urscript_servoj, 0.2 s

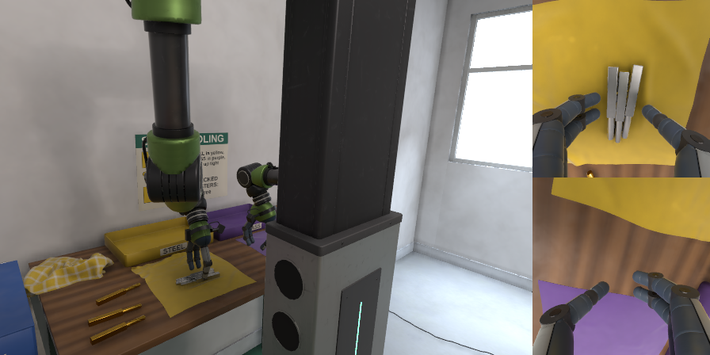R joints -6 -14 98 -7 -113 -15, 335 -201 902, 16 6 -98, 93 33 18, 30, tips 0 -24 145, 12 23 147, -12 23 146. L joints -33 5 71 18 -113 27, 343 15 871, 0 0 -100, -99 12 0, 54, tips 0 36 145, 12 -35 147, -12 -35 147. Torso joints 839. Base. Camera -428 457 1344, 73 -66 -21, -66 -75 4
servoj([-0.1057, -0.2418, 1.7088, -0.1276, -1.9723, -0.2622]) # right
rq_move(194) # right
set_thumb([0.000, -0.024, 0.145]) # right
set_index([0.012, 0.023, 0.147]) # right
set_middle([-0.012, 0.023, 0.146]) # right
servoj([-0.5729, 0.0893, 1.2479, 0.3089, -1.9671, 0.4748]) # left
rq_move(146) # left
set_thumb([0.000, 0.036, 0.145]) # left
set_index([0.012, -0.035, 0.147]) # left
set_middle([-0.012, -0.035, 0.147]) # left
set_torso([0.839])
set_base([0.000, 0.000, 0.0000])

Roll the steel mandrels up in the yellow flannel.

servoj([-0.1056, -0.2413, 1.7084, -0.1271, -1.9725, -0.2611]) # right
rq_move(193) # right
set_middle([-0.012, 0.023, 0.147]) # right
servoj([-0.5717, 0.0937, 1.2314, 0.3071, -1.9563, 0.4702]) # left
rq_move(145) # left
set_base([0.000, 0.000, -0.0001])
